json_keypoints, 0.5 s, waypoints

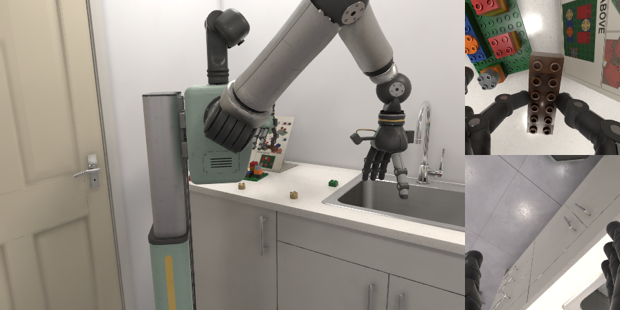R 462 -231 198, 0 0 -100, 0 100 0, 126, tips 0 -75 145, 23 74 147, 0 74 147, -23 74 147. L 305 597 147, -1 -2 -100, 83 56 -2, 25, tips 0 22 144, 23 -78 145, 0 -20 146, -23 -84 143. Base. Camera 24 -1033 468, 6 97 -22, 100 -7 -3
{"right": {"points": [462.7, -231.3, 318.3, 462.4, -304.4, 198.3, 462.5, -158.3, 198.3], "thumb": [0.0, -75.3, 145.1], "index": [23.0, 73.6, 146.7], "middle": [0.0, 73.6, 146.7], "ring": [-23.0, 73.6, 146.7]}, "left": {"points": [305.4, 599.0, 266.6, 323.1, 609.2, 146.3, 286.1, 584.3, 147.0], "thumb": [0.0, 22.4, 144.0], "index": [23.0, -77.5, 144.9], "middle": [0.0, -19.9, 145.7], "ring": [-23.0, -83.9, 143.1]}, "base": [0.0, 0.0, 0.000]}

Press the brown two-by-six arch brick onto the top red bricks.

{"right": {"points": [462.4, -231.0, 318.3, 462.3, -304.1, 198.3, 462.4, -158.0, 198.3]}, "left": {"points": [207.6, 616.1, 235.6, 216.6, 625.4, 115.3, 198.6, 601.4, 115.9], "thumb": [0.0, -3.5, 132.1], "index": [23.0, -77.6, 144.8], "middle": [0.0, 18.7, 124.2], "ring": [-23.0, -88.6, 139.3]}, "base": [0.1, 0.1, 0.000]}
